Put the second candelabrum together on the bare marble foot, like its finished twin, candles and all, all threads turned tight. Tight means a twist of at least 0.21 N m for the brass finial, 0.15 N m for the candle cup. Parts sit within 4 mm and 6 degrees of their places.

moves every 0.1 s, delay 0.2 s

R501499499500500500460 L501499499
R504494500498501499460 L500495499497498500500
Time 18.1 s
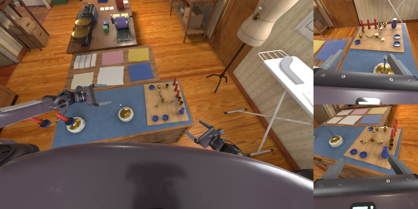C562 R554665305446543572582509556110e620579210 L420654356581542542533527410110e375567268

R508485502494503497460 L499489499493495501500
R517483504487506495500 L496485496487491502500
R528486507480510494500 L494484492482486503500
R536494508478515494472e521449546 L492485488479483504500
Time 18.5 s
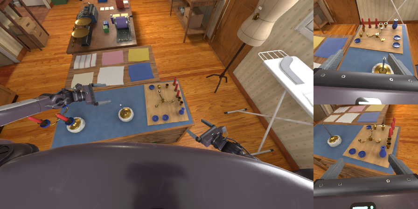C562 R556661306450549571584510553103e622575211 L420651356578546543537520410110e374565267

R542504506478519495500e513454549 L491487485479481504500
R546511500480522497500e506464537 L489488481480480505500
R546515490482525499500e500473524 L487489476481479506500
R542516475484527499500e499478519 L484491471482478506500
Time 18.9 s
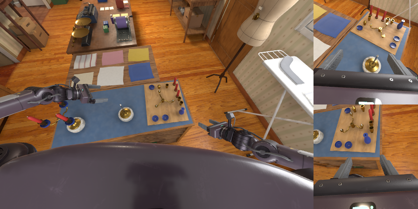C562 R570659309467572561594516531068e630554229 L416646352565561545557499418110e370555258

R538515462487528499500 L483493467483477506500
R534514452489529499500 L482496464483476507500
R531513445491530499500 L482500461484476507500
R527513443493531498500 L483503459486476507500
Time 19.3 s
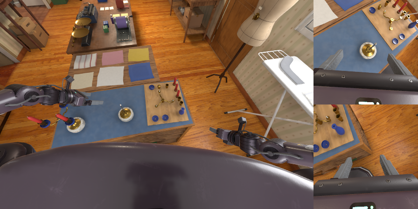C562 R590667297494587549597516482068e630543240 L408642338540581543585485449110e368546246

R523513443494530497500 L486507456487475507500
R519515448495530496500 L490509453489473507500
R516517455495530495500 L495511452492473506500e503491483
R512518465496527495500 L501513452494472505500e503494488
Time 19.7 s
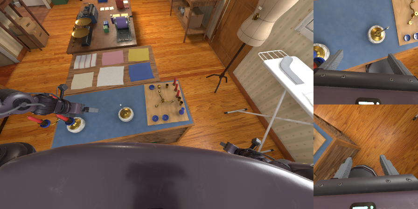C561 R602673272517592536579509439068e630541240 L401644320515592535599488488110e369539237

R509518476498523495500 L505515452495472505500e501496494
R506516486499518496500 L507517456497475505500e500499501
R503513491499512497500 L507517464499478504500e499501505
R501508496500507498500 L505518472500484503500
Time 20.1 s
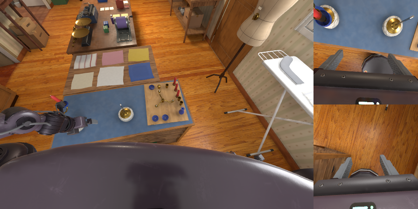C561 R607681259535591522550502413068e630553230 L402650299494596529595497531110e370537231

R500503499 L503516483500490502500
L502512490500495501500
hold
hold
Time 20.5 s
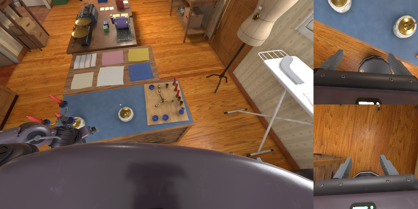C561 R607683258539590518542500409068e629558225 L404657289484595526586500550110e370537235

L500500499
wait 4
R500499498
L500499499
hold
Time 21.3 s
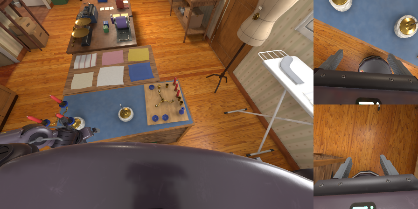C561 R607683258539590518542500409068e629558225 L404658288484595526586501551110e369538236

hold
hold
B500500503
B501499511
B502498521
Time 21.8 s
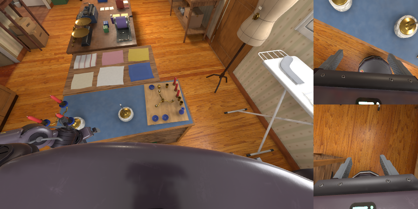C561 R607683258539590518542500409068e629558225 L404658288484595526586501551110e369538236

B503497532
B504496541
B504495550
B505494558
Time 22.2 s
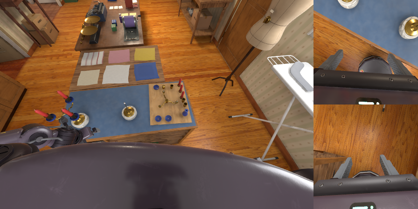C561 R607683258539590519542500409068e629558223 L404658289484595526586501551110e369538238

B506494565
B506494570
B506494574
B507493577
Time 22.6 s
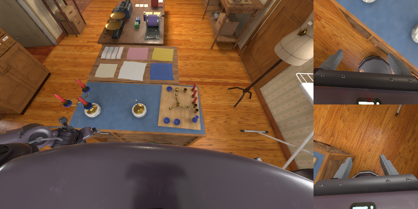C561 R607683258539590519542500409068e629558222 L404658289484595526586501551110e369538239

R499499499 B508492578
B507493578
B507493576
B506493573
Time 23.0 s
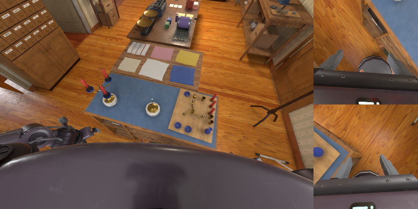C561 R607683258539590518542500409068e629558221 L404658288484595526586500551110e370538239

B506494568
B506495562
B505495555
B504495547
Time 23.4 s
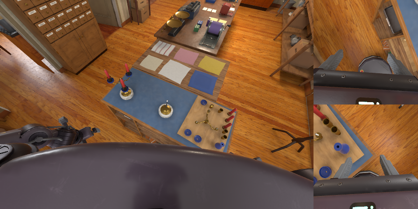C561 R607683258539590518542500409068e629558225 L404658288484595526586500551110e369538236

B503496538
B502497528
B501499518
hold
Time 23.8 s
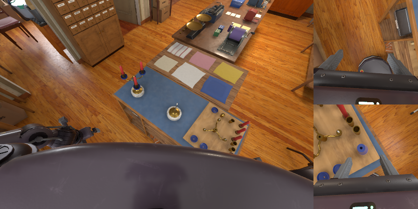C561 R607683258539590518542500409068e629558224 L404658288484595526586500551110e369538237

hold
hold
hold
hold
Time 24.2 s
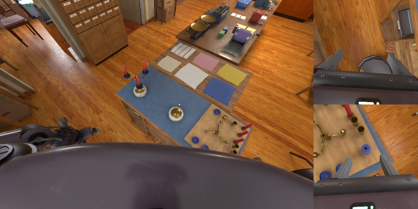C561 R607683258539590518542500409068e630558225 L404658288484595526586500551110e369538236

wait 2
R495500496
R492502494500499501500
R496513496500498500500
R502524499
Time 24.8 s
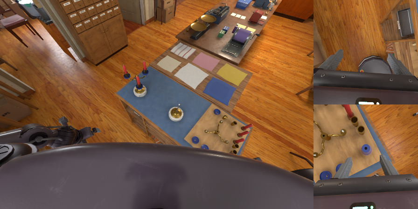C561 R606683257539590518542500409068e629559225 L404658288484595526586501551110e369538236

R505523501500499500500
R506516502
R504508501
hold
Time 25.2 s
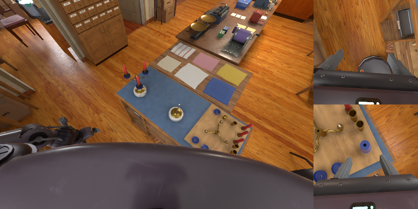C561 R606691257539590519544500410068e627567219 L404658288484595526586501551110e369538236

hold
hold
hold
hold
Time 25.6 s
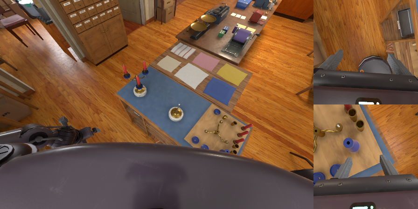C561 R607693257538590519544500410068e626568218 L404658288484595526586501551110e369538236

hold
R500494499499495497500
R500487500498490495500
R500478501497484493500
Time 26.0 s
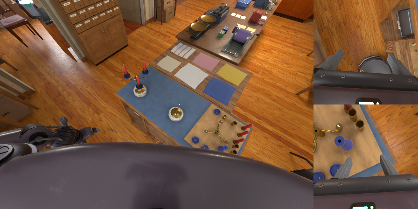C561 R607693257538590519544500410068e626568218 L404658288484595526586501551110e369538236

R499469503495480492500
R498458509495479494500
R498452517496482496500
R497461523499492500500
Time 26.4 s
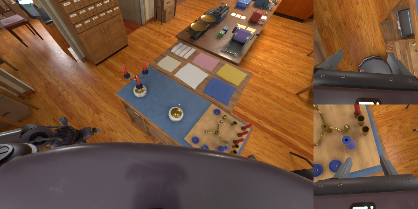C561 R607686258542588523560492420068e628562222 L404658288484595526586501551110e369538236

R497475526503502504500
R499489522504508507500
R499499515504511508500
R499505508503510507500
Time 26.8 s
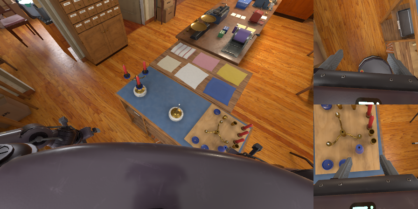C561 R606668268539588528573489432068e631544236 L404658288484595526586501551110e369538236

R499508504502508505500
R500506502
hold
hold
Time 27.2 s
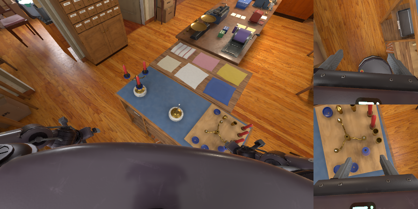C561 R606668273534590527564499423068e631544235 L404658288484595526586501551110e369538235

hold
hold
R500504499e500504500 L500504499e500505500
R500511499e500512500 L500511499e500512500
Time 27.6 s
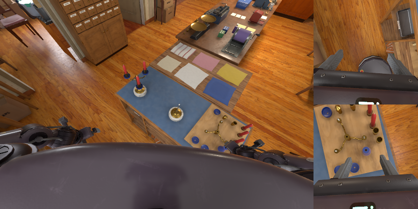C561 R606670273534590527562500422068e631545235 L404658288484595526586501551110e369538236

R500518499e500519500 L500518499e500519501
R500524499e500525498 L500524499e499523502
R500524499e500525497 L500524499e499522503
R500520499e500521498 L500520499e500519503
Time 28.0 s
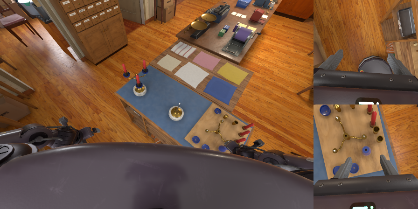C561 R606670273534590527562500422068e631545235 L404658288484595526586501551110e369538236

R500519499e500520500 L500519498e500519500
R499519499e500520500 L500519499e500520499
R500518499e500519500 L500518499e500519500
R500518499e500518500 L500518499e500519500
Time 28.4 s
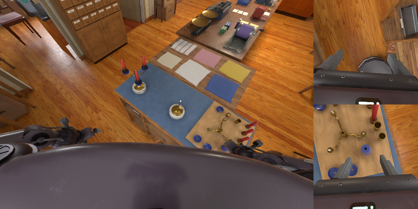C561 R606671273534590527562500422068e631547234 L404659288484595526586500551110e369539237

R500516499e500516502 L500516499e500518498
R500510499e500509504 L499510499e501514496
Re499504503
L500500499
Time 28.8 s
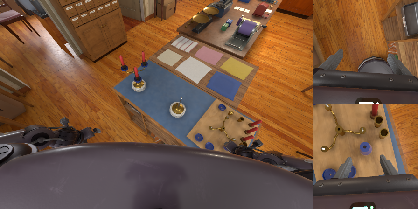C561 R606671273534590527562500422068e631547234 L404659288484595526586500551110e369539236

hold
hold
hold
R503509502
